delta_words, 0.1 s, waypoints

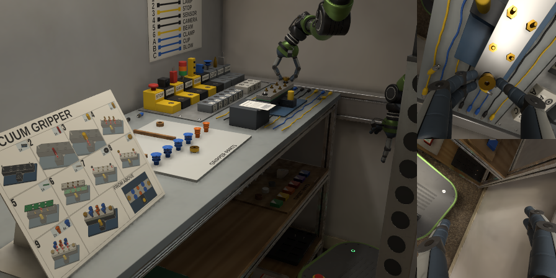R 703 719 1863, -14 87 48, -4 -49 87, 126, tips 0 -75 146, 12 74 147, -12 74 147. L 333 478 2030, 1 100 0, -99 1 13, 31, tips 0 25 145, 12 -24 147, -12 -24 147. Base. Camera 1440, 0 35 94, 100 -1 0

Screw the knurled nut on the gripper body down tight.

R right 0 tipaway 0t500500500i500500500m500500500 L right 1 up 2 away 1 tipnear 1 ccw 30 close 1t500500501i500499500m500499500 B500499500
